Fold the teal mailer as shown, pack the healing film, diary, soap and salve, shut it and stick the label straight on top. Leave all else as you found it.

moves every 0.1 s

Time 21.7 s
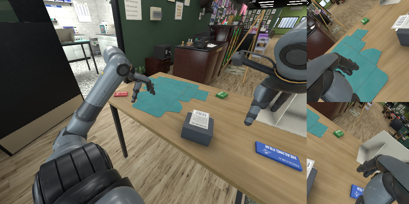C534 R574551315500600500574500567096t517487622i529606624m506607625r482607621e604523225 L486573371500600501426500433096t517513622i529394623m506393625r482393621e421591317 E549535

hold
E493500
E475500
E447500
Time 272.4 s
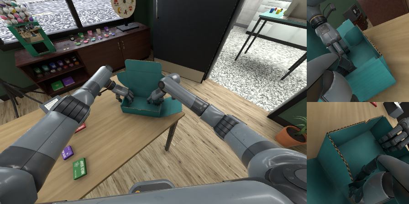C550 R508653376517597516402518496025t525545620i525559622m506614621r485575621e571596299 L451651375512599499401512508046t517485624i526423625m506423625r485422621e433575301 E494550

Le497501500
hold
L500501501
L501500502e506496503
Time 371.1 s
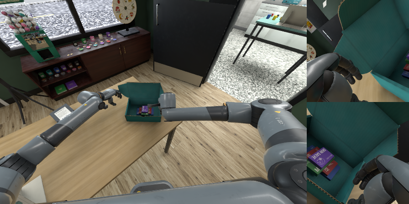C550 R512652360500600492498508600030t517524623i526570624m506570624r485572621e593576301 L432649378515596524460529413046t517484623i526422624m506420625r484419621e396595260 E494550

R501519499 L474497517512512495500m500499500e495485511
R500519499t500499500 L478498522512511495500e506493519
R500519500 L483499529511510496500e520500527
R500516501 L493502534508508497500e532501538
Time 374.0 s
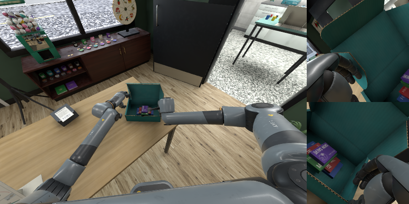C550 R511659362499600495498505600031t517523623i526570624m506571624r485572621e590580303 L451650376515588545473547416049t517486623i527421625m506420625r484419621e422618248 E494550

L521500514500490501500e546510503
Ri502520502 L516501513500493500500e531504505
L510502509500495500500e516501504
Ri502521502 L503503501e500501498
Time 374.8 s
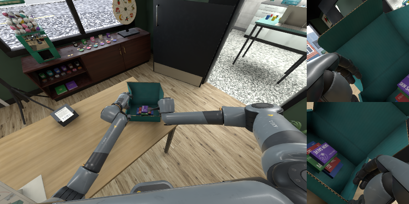C550 R511659361499600495498505600031t517523623i526570624m506571624r485572621e590580302 L455649371509588547483548414050t517486623i527420625m506420625r484419621e430621242 E494550

Ri502522502 L482501470i500499500
L478499471i500501500
L478499475
Ri502522501 L482500482
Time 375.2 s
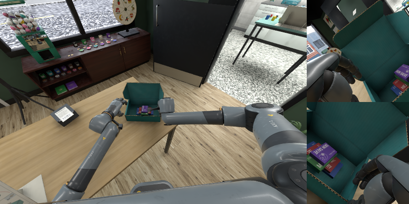C550 R511658362499600495498505600032t517523623i526571625m506571624r485572621e590580303 L447647357509588547483548414050t517486623i527419625m506420625r484419621e422620228 E494550

L487501489
L494502497
hold
hold
hold
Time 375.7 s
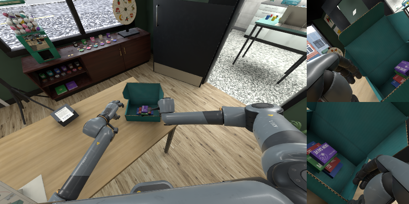C550 R511658361499600495498505600031t517523623i526570625m506571624r485572621e590580302 L444647352509588547483548414050t517486623i527420625m506420625r484419621e419618223 E494550

Ri502522500
hold
L499503505499500500500
Ri502522501 L499504506
L499505507
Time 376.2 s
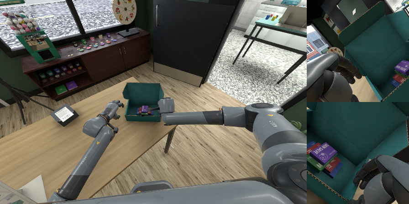C550 R511659361499600495498505600032t517523623i526571624m506571624r485572621e590580302 L443647353509588547483547414050t517486623i527420625m506420625r484419621e419618224 E494550

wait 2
Ri502523501
hold
R502515500t500497500i502526500m500504500r500503500
R502510498t500491500i503533499m500509500r499509500
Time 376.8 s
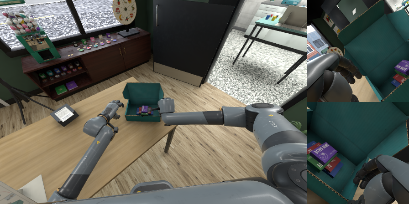C550 R511659361499600495498505600033t517522623i526572624m506572624r485572621e590580302 L443648353509588547483547414050t517486623i527420625m506420625r484419621e419618224 E494550

R503504496i503534498
R509495494i502520498
R515481490i500499499m500502500e519483495 L500500502
R526478488500499500500i499491501 L500498500500501500500
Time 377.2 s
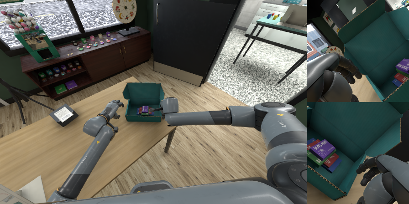C550 R516655355500600492498508600059t517514623i528599623m506580624r484580621e595577298 L444648353509588546483547413050t517486623i527420625m506420625r484419621e419618222 E494550

R533480491501498501500i498484502 L500497501499502499500
R531483500502494504500i498484501 L497496510497505499500
R523484512505490506500i499488500 L494494520495509498500
R513483524508486509500 L489491528492513497500
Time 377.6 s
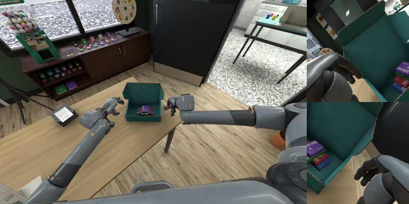C550 R528646359494600498486501599051t516513623i527581624m506580624r484580621e607568292 L442645359516590540475543413050t517486623i527420625m506420625r484419621e408614231 E494550

R507482529509483511500 L487489531490515496500
R505483528509483510500 L486487531491515496500e451439557
R505484527509485510500 L485487529492513497500e467441553
R504486528509486510500 L486486530492512497500e487455548
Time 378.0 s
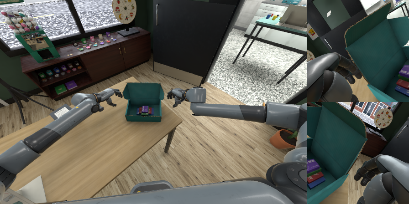C550 R530639371478597508464484592050t516513623i527581624m506580624r484580621e612564288 L437640372527593524459534415050t517486623i527420625m506420625r484419621e389591254 E494550

R503486532509486509500 L490486535492512497500e507473548
R499488536507488508500 L497486539494511497500e521487549
R495492540505492506500 L505490540496508498500
R492496537503495503500 L509495536497504499500
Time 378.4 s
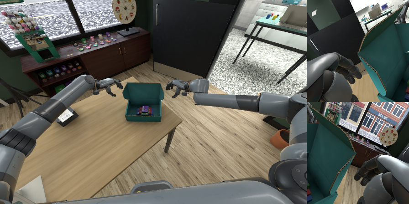C550 R528634387467593513452472583050t516513623i527581624m506580624r484580621e607561294 L437635388534593513449530419050t517486623i527420625m506420625r484419621e396583274 E494550

R492497528 L509498528
R494498517 L506499517500500500500
R497499507 L503499506
hold
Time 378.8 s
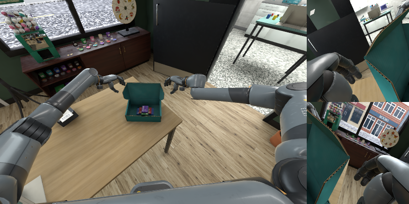C550 R526634393466593513451471582050t516513623i527581624m506580624r484580621e600559301 L439634394535593511449529419050t517486623i527420625m506420625r484419621e404582283 E494550

hold
hold
hold
hold
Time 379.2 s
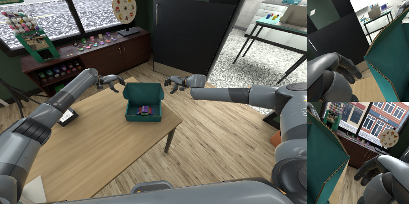C550 R526633393466593513451471583050t516513623i527581624m506580624r484580621e600559301 L439635394535593512449529419050t517486623i527420625m506420625r484419621e404582283 E494550

R501500498 L500499498
R501500497 L500498497
L500498497
hold
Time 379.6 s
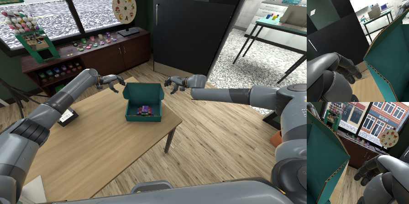C550 R526633393466593513451471582050t516513623i527581624m506580624r484580621e601559301 L439634394534593512449529419050t517486623i527420625m506420625r484419621e403582283 E494550

hold
R499500500 L501500500
R494500500 L507500499
R488500500 L514500498
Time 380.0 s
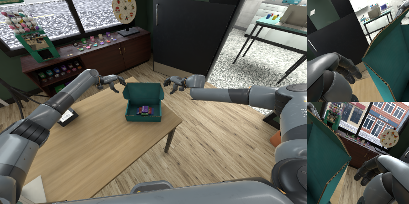C550 R524634393466593513451471583050t516513623i527581624m506580624r484580621e601560301 L441634393535593512449529419050t517486623i527420625m506420625r484419621e403582282 E494550

R481500499501500500500 L520500496501500500500
R477500497 L524501495
R475501494502499500500 L524502492502499500500
R477501491504499500500 L521501489504499500500e492503491
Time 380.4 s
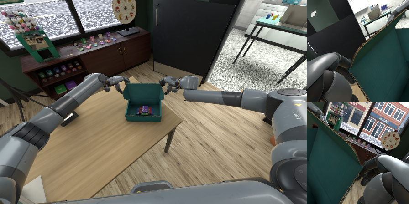C550 R514634391466593515451469581050t516513623i527581624m506580624r484580621e598565301 L451634391534593514449531419050t517486623i527420625m506420625r484419621e402584281 E494550

R480503487506500500500 L517503485505500500500
R484504484508500500500 L514504483507500499500
R487506481511499501500 L510508480511500499500i500501500
R492509479514499501500 L506511478514501499500
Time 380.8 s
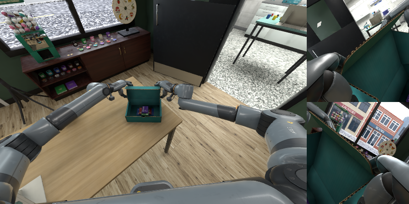C550 R508636384466590527451458576051t516513623i527581624m506580624r484580621e599580294 L456637384534590527449541424051t516487623i527419625m506420625r484419621e398587273 E494550

R495513477516500501500 L503515476515501499500
R497515478517500501500t501500500 L501517476516500498500
R498516480516500500500i500499500 L501518479516500499500t501499501i500502500
R498517484515500500500t502501500 L503518483515501499500e486484498
